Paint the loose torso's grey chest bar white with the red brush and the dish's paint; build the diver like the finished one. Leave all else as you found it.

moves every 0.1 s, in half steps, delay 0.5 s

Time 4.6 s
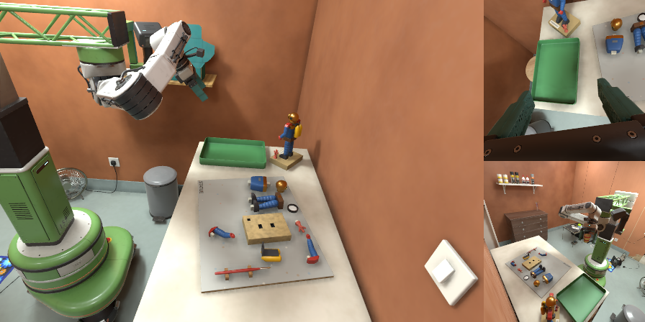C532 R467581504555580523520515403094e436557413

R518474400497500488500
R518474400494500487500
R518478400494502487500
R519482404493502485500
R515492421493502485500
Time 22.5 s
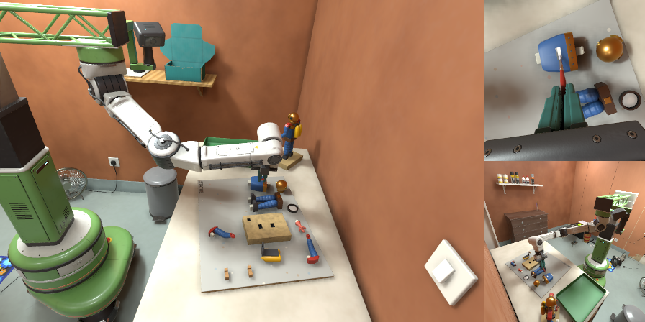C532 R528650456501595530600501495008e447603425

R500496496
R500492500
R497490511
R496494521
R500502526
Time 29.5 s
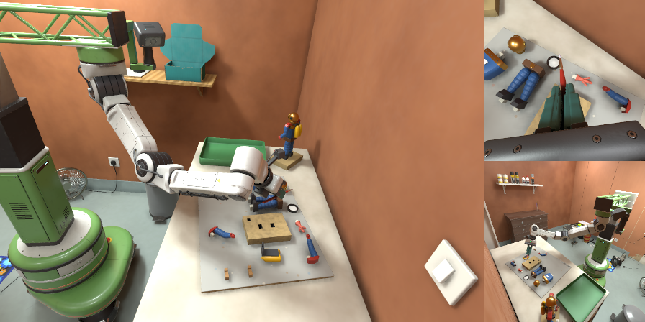C532 R539635413556574538569484430008e435619423

R435548416510534494500e468540513
R446538439509526495500e474530511
R464526461505516497500e482518509
R484512482502508499500
R495504496
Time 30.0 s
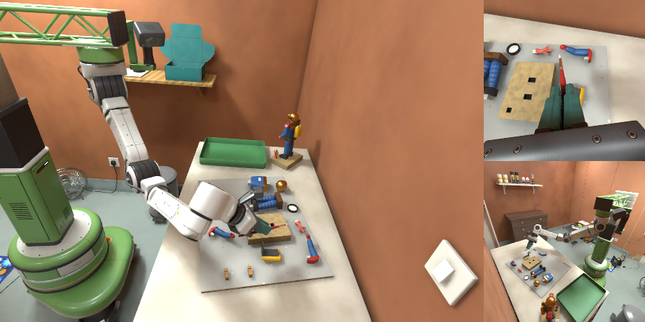C532 R525645382571566523536495407008e425629423

hold
hold
hold
hold
R500526500
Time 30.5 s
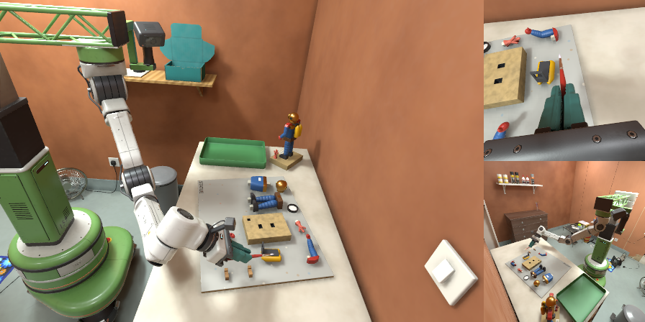C532 R513654368578562513516500401008e420636426

R500554500
R500564500
R500552500
R498538501
R498524501
R500512500
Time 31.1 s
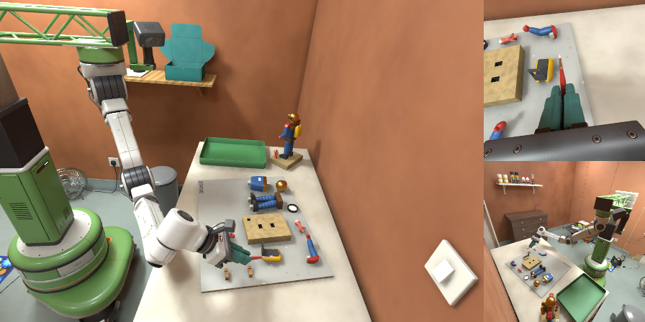C532 R513657368577562513516500401008e419636426

hold
R500500500
hold
hold
R500500500500500500516
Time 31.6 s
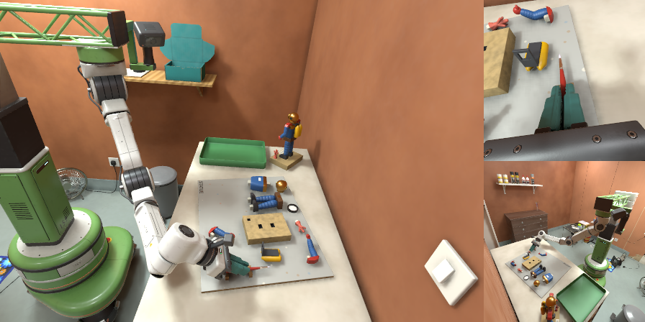C532 R513668368577562513516500401008e418638427

hold
hold
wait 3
R495494499
R485484498
R472474496
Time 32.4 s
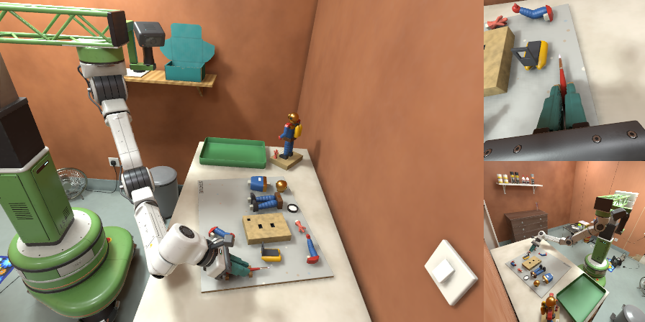C532 R513669368577562512516500401015e418638427

R464466494
R461466493
R469470495
R480480498
R489488497
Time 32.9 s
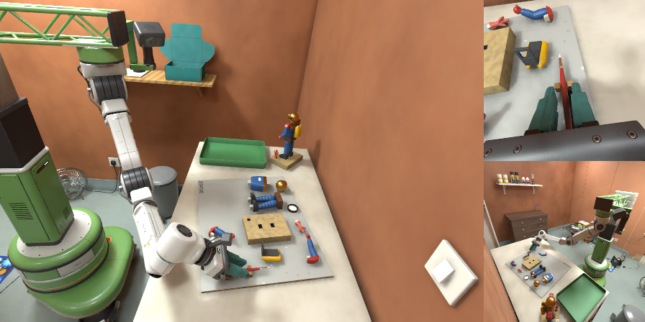C532 R511666367577562512516500401024e418639427

hold
hold
hold
B502499500
B508497500
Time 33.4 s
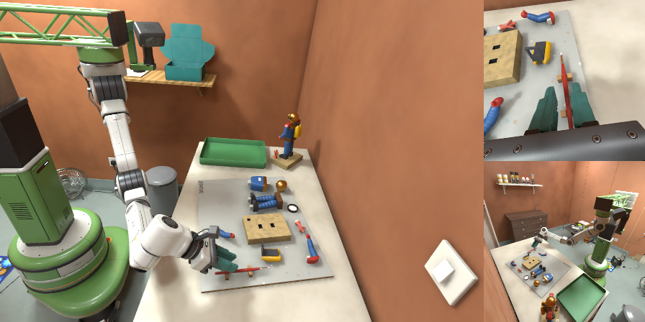C532 R503659366577562512516500401024e414641427

B516495500
B523492500
B529490500
B534489500
B537488500
B537487500
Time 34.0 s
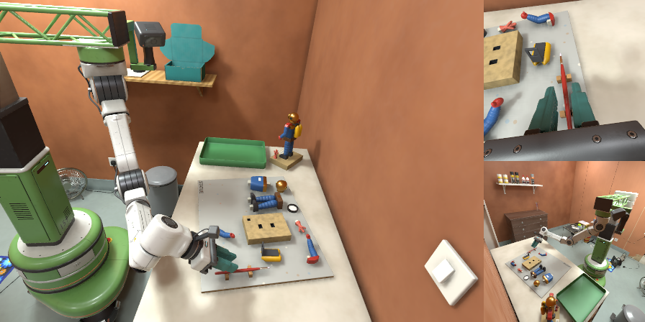C532 R504659365577562512516500401024e415641426

B535488499
B531489499
B526491500
B519494500
R498498501 B510497500
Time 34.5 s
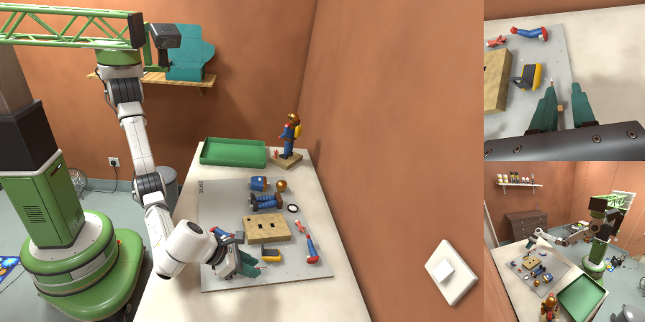C532 R524659361577562513516500401024e436641422

hold
hold
hold
hold
R500498500
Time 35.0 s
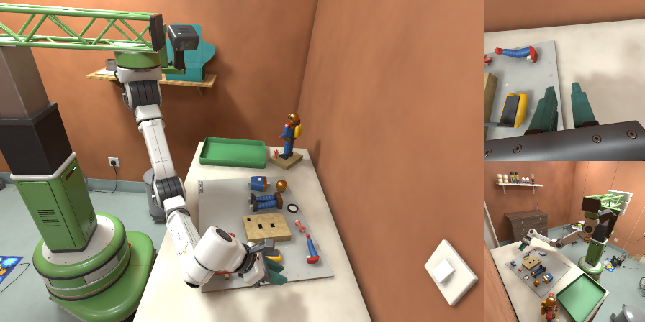C532 R537659358577562512516500401024e448641419

R504488500501500497500
R511466498504500491500
R518440498507500481500
R525414499509498473500
R531388500512498467500e528478492
R531362500514498458500e536472494
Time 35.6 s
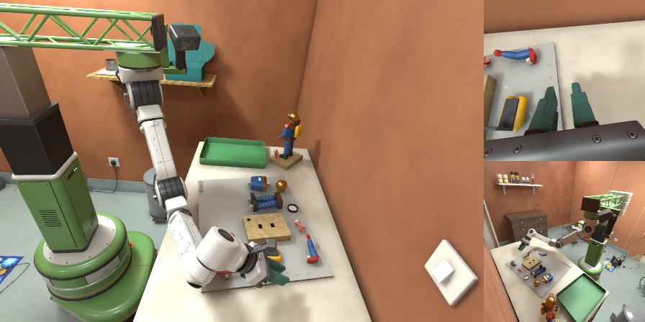C532 R538659358577562512516500401024e449641419

R528338504516496450500e539468495
R518314503519492444500e541460491
R506298506522490437500e547456492
R488284507526488431500e552454497
R467278508528484422500e555450502
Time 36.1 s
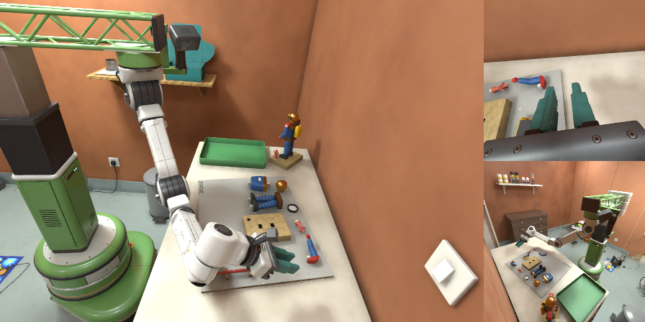C532 R544638357589542518517504402024e454635416

R442280505529480417500e558446507
R417292502531478413500e561442512
R393314497532474410500e563438518
R374344490533472407500e561438524
R364382480533470405500e559438527
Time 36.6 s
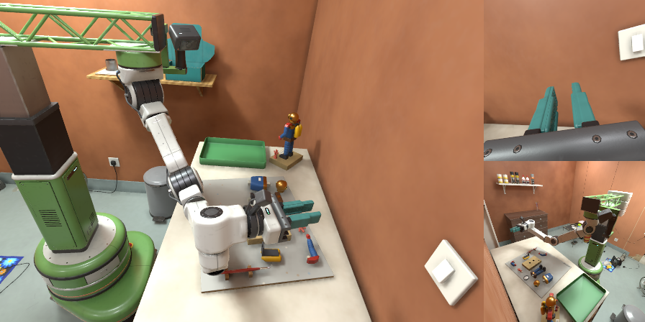C532 R546593358596493527528510404024e464626415

R361422472535468404500e560434533
R369464465536468405500e557436540
R384506463537470407500e555438544
R404544462536470410500e550438547
R430574466536472413500
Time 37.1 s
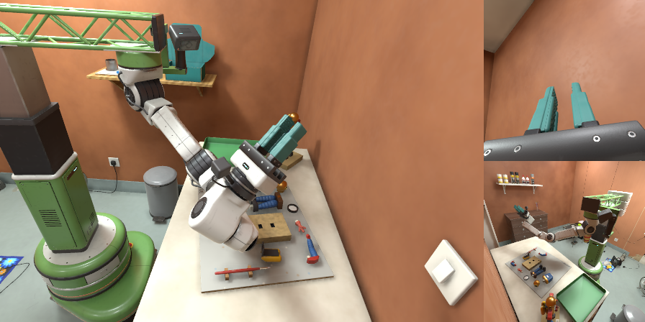C532 R520539358547417531556500417024e482608419

R457594472536474417500
R482606483536476424500
R506612494534478430500
R524608504532482438500e524450539
R533598512529484447500
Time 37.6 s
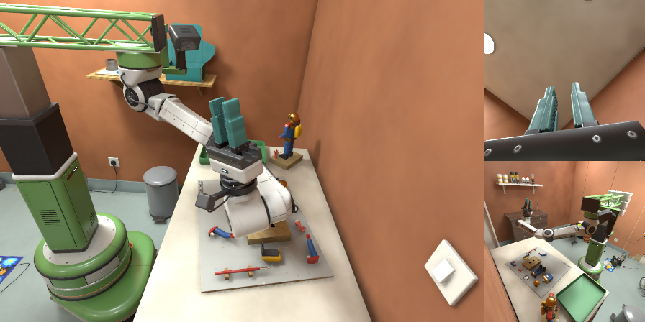C532 R491536350471405506566475429024e493595428

R536586518526488454500
R538572519522490463500
R532554518518492472500
R523536514512494481500
R512518509505498490500
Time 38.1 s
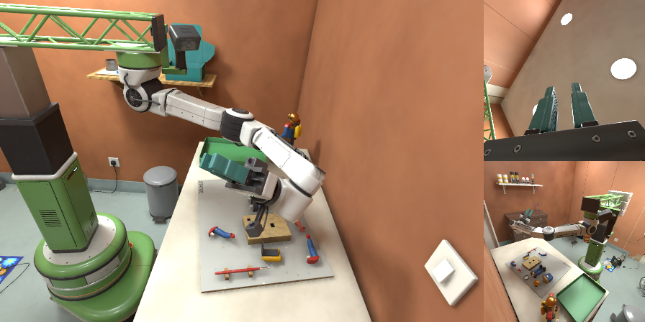C532 R488563346421446471557455431024e501583439

hold
hold
hold
hold
hold
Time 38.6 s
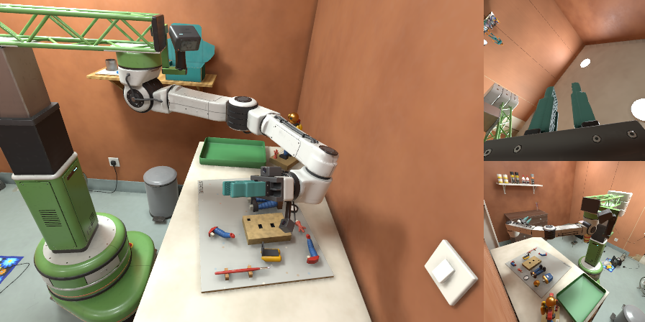C532 R497580351413478457549452427024e504577446

R497498499
hold
hold
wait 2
R500506504502500496500
R505518511507500493500
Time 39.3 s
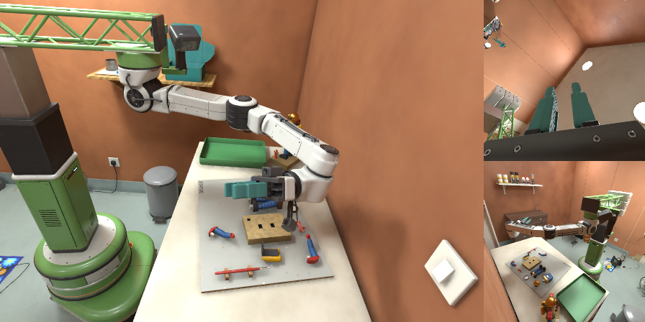C532 R497581351412479457548451427024e504576446

R510536520512498488500
R513554529516498483500
R517572543520500476500e509500541
R525586557526500470500e516502549
R534600571531498467500e516502561
R542608584535498462500e513500567
R549616599536498459500e512500573
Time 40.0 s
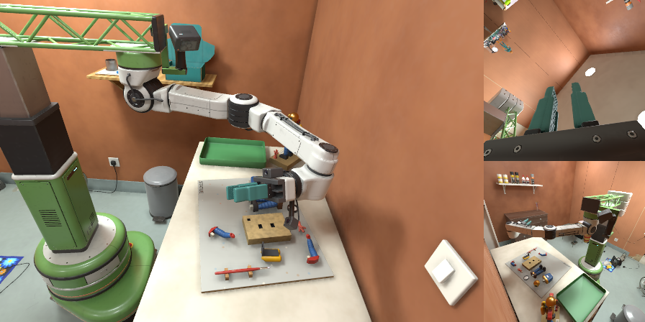C532 R499586354412487455545453424024e505576448

R556616611537498456500e511496575
R561612622537498454500e506496583
R565606629537498454500e503496582
R568598634536500455500
R566586635535500453500
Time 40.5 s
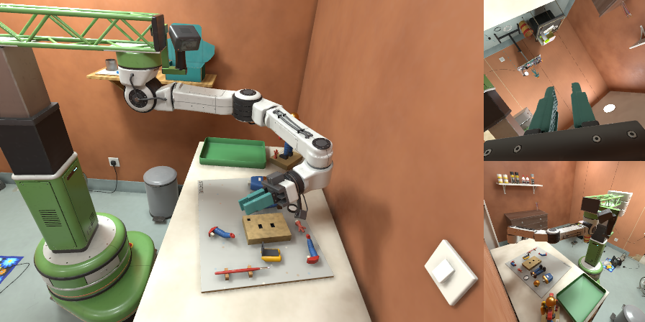C532 R509615374415530456533464413024e509576466

R564572632531500455500
R560558625529502459500e486520584
R555548614526502463500
R547538600521502466500e485520568
R539524584517504471500e484506554
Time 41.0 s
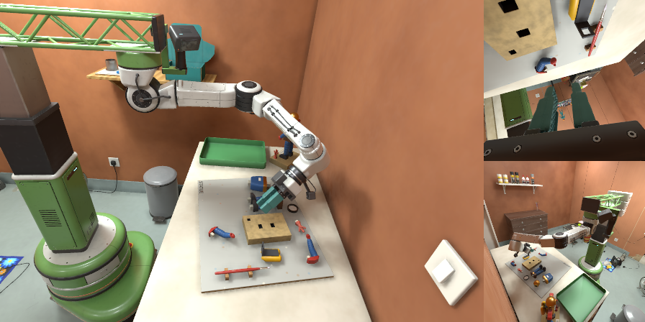C532 R524640405434569469524481405024e510575483

R531520570513502476500e488504545
R523514554511502479500e489498535
R517508539508502486500e493498523
R510502520505502492500e496502512
R502500508e499502505
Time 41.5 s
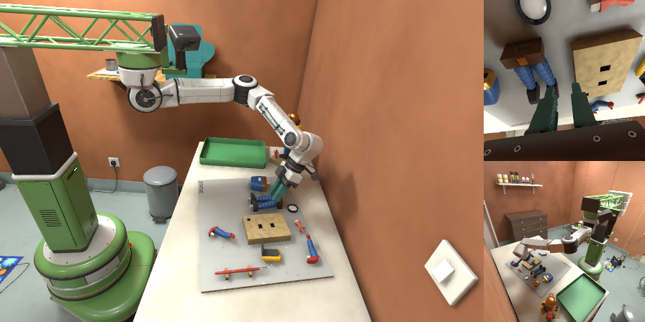C532 R539653435462592488519495402024e507575502

hold
hold
hold
R499500498500500500540
R500500500500500500540
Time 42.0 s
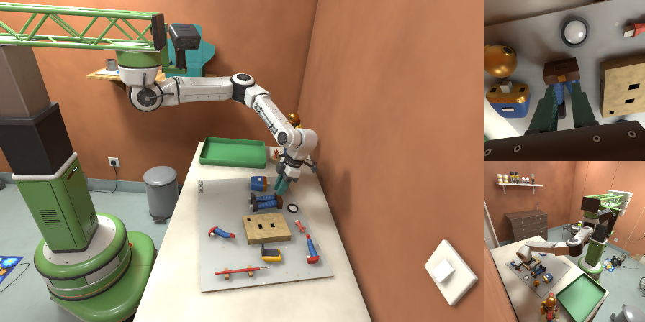C532 R544656445475597496517500401024e504575510

R500500500500500500540
R500498500500500500540
R499498498500500500540
R499498498500500500537
hold
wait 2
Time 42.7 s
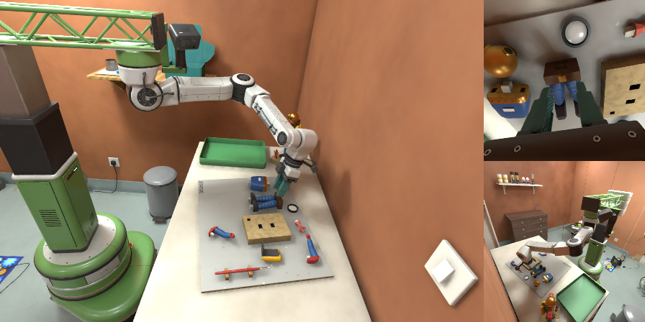C532 R544656445475597496516500401041e504575510

hold
hold
hold
R484520500
R468542498
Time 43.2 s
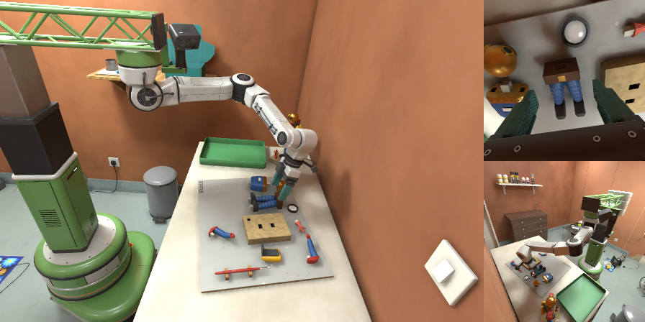C532 R544656445475597496516500401082e504575510

R463554497
R466550495500502500500
R472542496
R479532496
R489518497
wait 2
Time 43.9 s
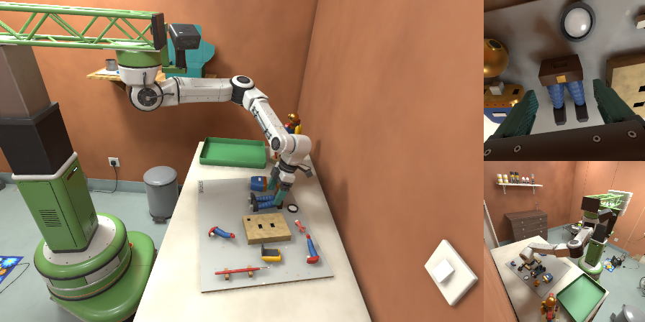C532 R539663445475597496516500401082e503579512

R500498500499500498460
R500498500499500498460
R498500501500500500460
hold
hold
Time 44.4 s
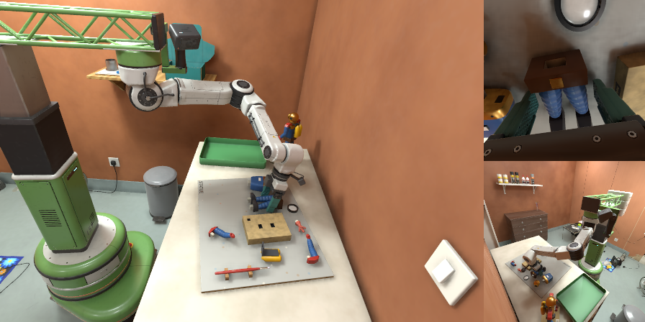C532 R534670444475597496516500401082e503582512

R500498500500500500460
R500498500500500500460
R500498500500500500490
R500498500500500500490
R500498500500500500490
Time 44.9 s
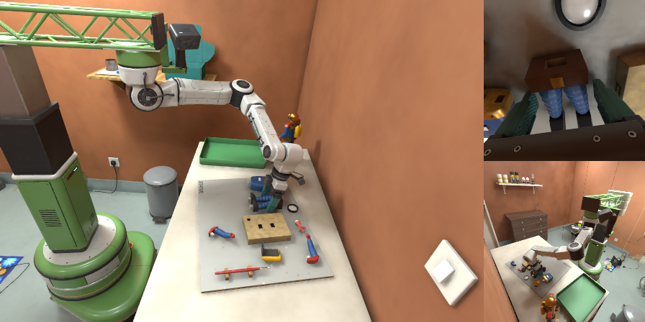C532 R534670444475597496516500401078e503582513

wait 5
R501474497496504500500
R500452496490508499500
R499450494484516496500
R498462489476524496500
R499468487474526495500
R498472485474526495500
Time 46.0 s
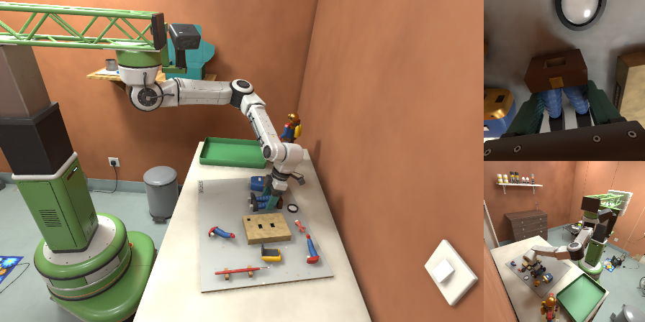C532 R534670444475597496516500401062e503582513

R497474480473526493500
R497476480473526491500
R496476479472526489500
R497476476471524487500
R496478474473522486500
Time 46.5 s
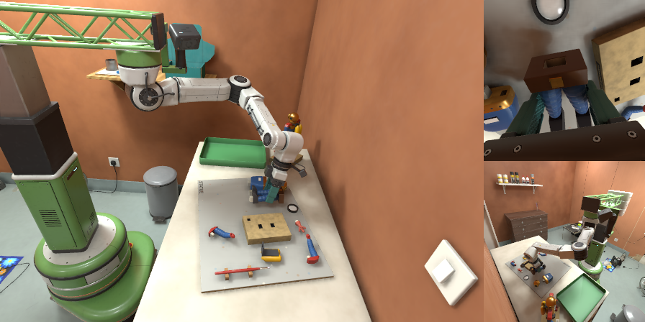C532 R534660442476596484500484401062e500580519

R496478474475522485500
R497478472473522483500
R497480472473522483500
R497480472472522482500
R496480470472520482500
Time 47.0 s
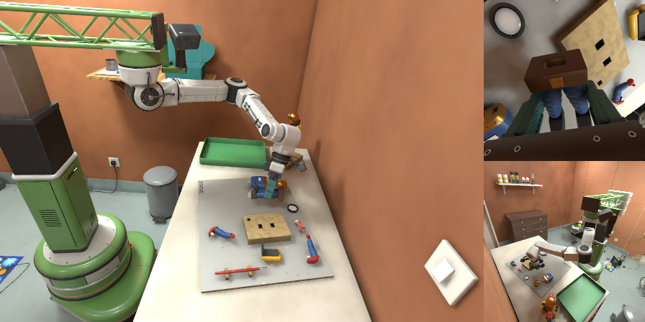C532 R534653437479592466475461411062e496584525

R496482470473518479500
R496484470475518478500
R497484472475516475500
R497486472475514475500
R497488472474514473500
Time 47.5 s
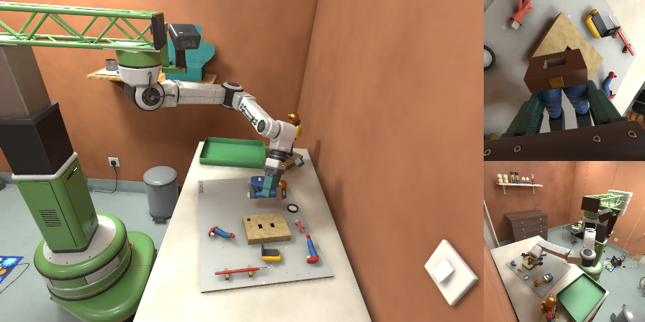C532 R533648429483584449451448430062e493590529

R498488473476514472500e480550505
R496488474476512472500e480548503
R496490474478512471500
R497492476477510470500
R498494478478508469500
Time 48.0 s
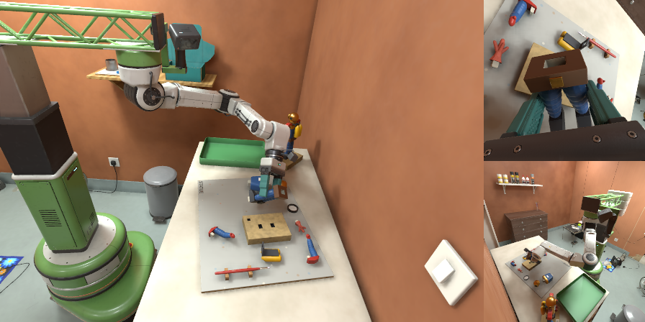C532 R532644421491572431429447454062e487601533

R499496479478506469500
R500496481480506468500
R498498482480506468500
R498500485482504467500
R499502487482502467500
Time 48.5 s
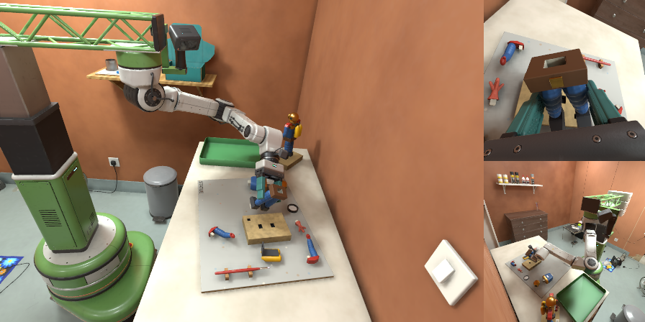C532 R531642415499558419414458471062e483611534

R501504490483500468500
R500514493487500475500
R501522495491500482500
R501520497
R500510500
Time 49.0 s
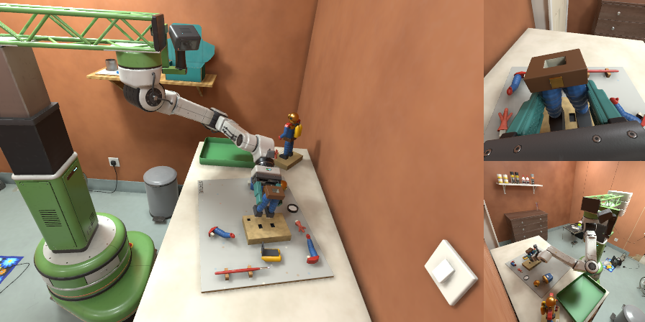C532 R531641410509541409403482482062e475623533

R498504501500500500500
hold
hold
hold
R499502498
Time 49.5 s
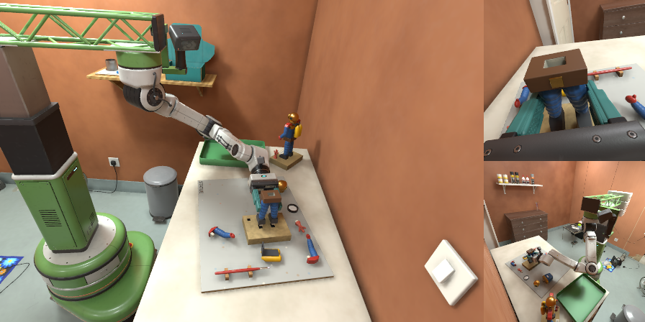C532 R531645408516529406402499483062e469631532

R499506498
R500508500
R500506500
R500504500
R500504500
R500504500
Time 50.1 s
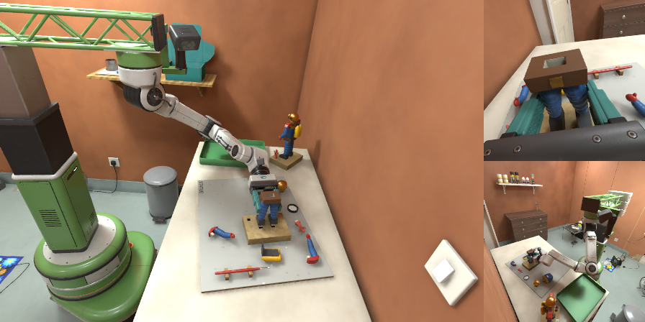C532 R531646408516529406402499483062e468631532

R500504500
R499506498500500500500
R499506498
R498508501
R498510501
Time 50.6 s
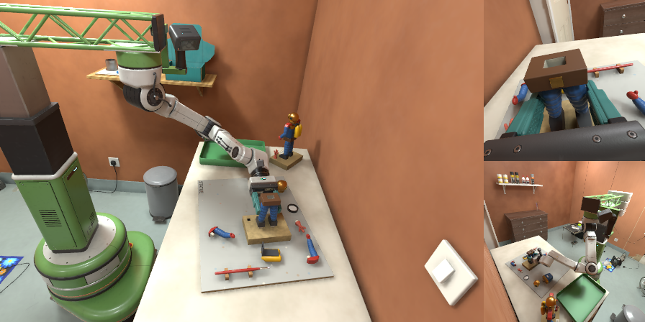C532 R531648408517529406402500483062e468632531

R500508500
hold
hold
R499502498502500499510
hold
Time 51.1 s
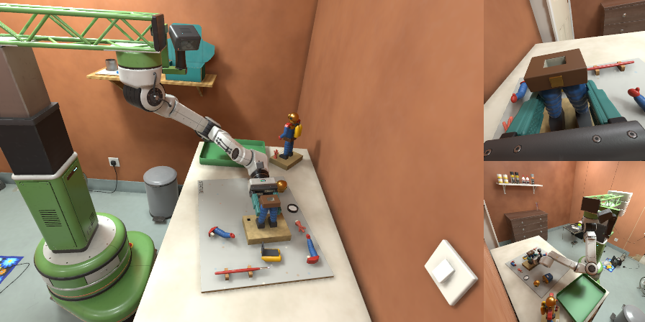C532 R531650408517529406402500482062e468633531

hold
R500502500501500502500
hold
hold
R499498503
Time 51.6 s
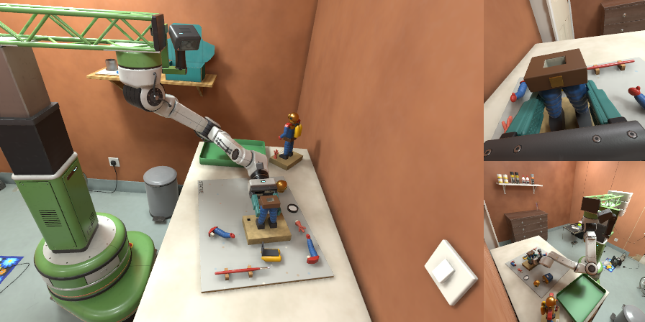C532 R531650408517529406402500482062e467633531

R497494514
R493486530
R490478548
R489476556
R491478550
R492484537
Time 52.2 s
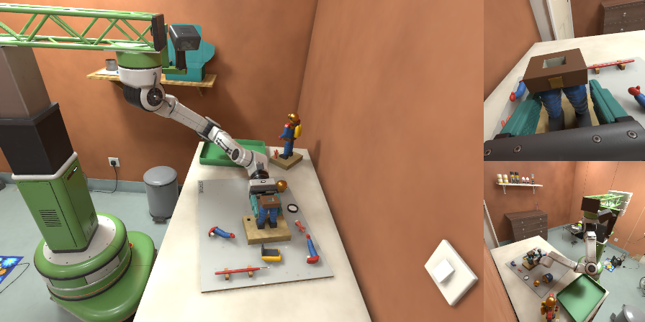C532 R531651408517530406402500482072e468633531

R496490524
R498494513
hold
hold
hold
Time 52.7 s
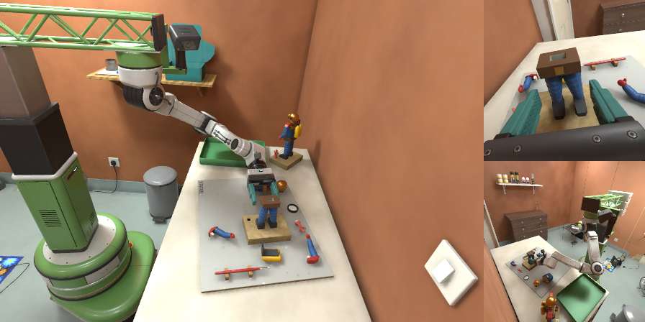C532 R529646420517530406402500482072e462629540

R491490512510500501470
R482478525521500504500
R483470522530498507500
R495470510536498509500
R506468494537500508500
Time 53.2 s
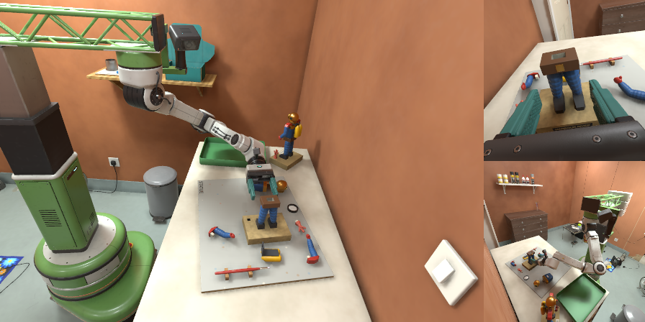C532 R528645423517530406402500482072e460628542

R516468483537500508500
R527468472536498509500
R535468462536498509500
R542470453537498508500
R547472450537498508500
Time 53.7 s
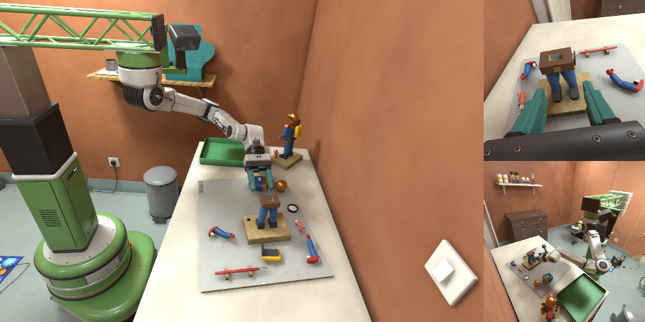C532 R526639427515551416402499481050e465615547

R551478445537498508500
R555482445537498508500
R557488444537498508500
R558494448537498508500
R555504452537498508500
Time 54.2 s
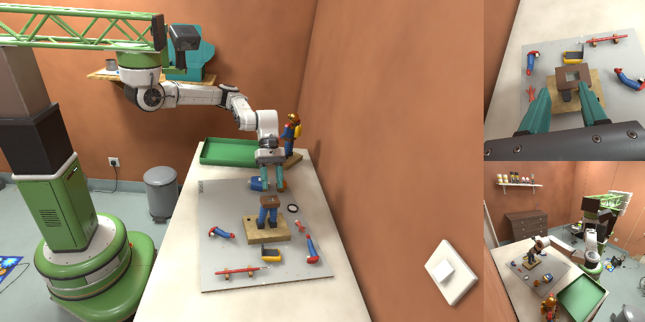C532 R534631417512577438402498480042e489593534

R554512458537498508500
R552524466537498508500
R549536477537498508500
R543550490537500508500
R537562503536500506500
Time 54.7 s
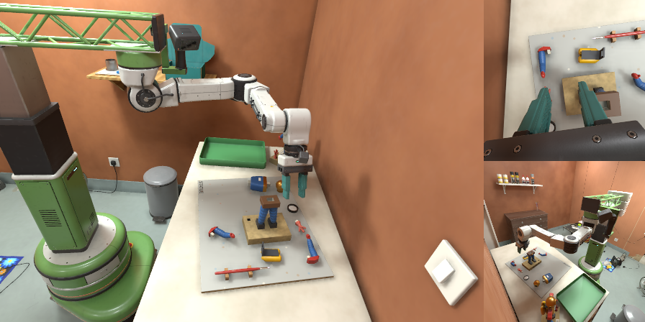C532 R550628402505595470403498478042e508571496

R529578520535498504500
R521588534531498505500
R513580537521500504500
R507560531510500501500
R503534520
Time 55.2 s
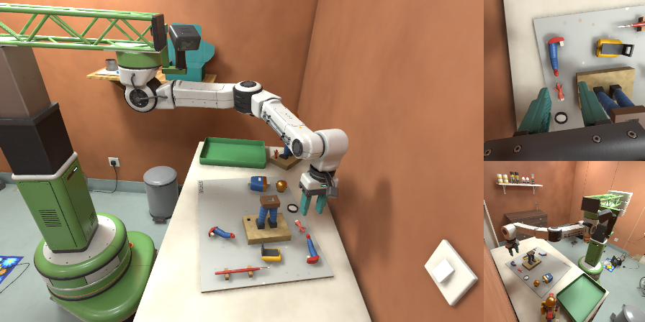C532 R561636396498600500403498477042e509570467

R501518509502500499500
hold
R500502500
hold
hold
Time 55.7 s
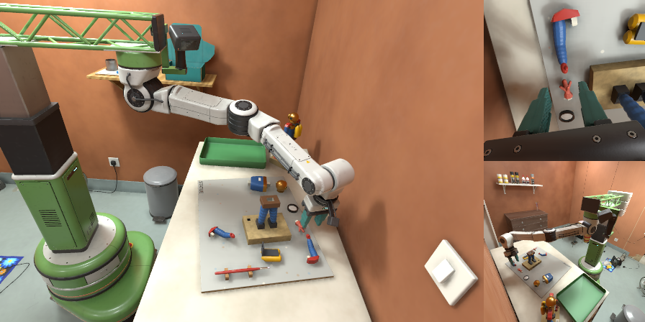C532 R565654403495598519403499475042e505582449

hold
R496522512500498500500
R491544524500496500500
R491556531
R492552529
R492544526
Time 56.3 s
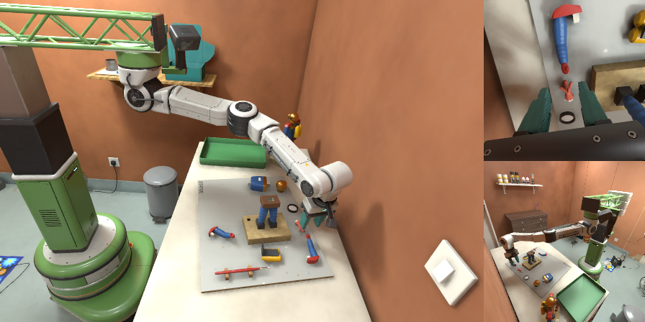C532 R565656404495598519403500476042e505583449

R494534520
R496518509
R499506503
hold
R500500500500500500460
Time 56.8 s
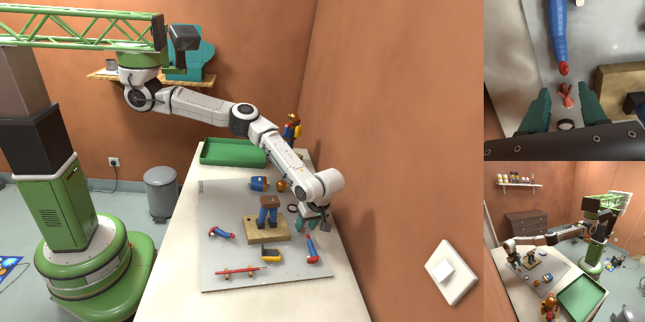C532 R564666409495598519403500474042e506587456

R500500500500500500460
R500498500500500500460
hold
R499498498500500500464
hold
R498500501
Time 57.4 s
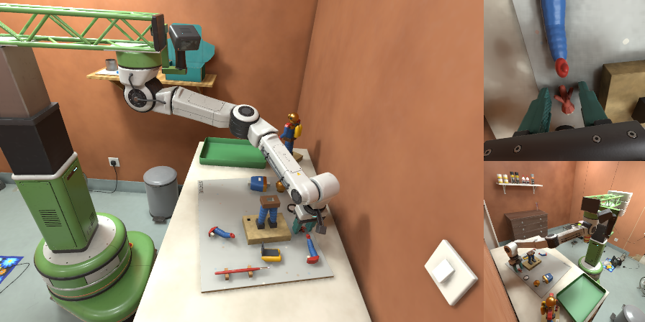C532 R563671412495598519403500474042e507590459

hold
hold
R500500500
hold
hold
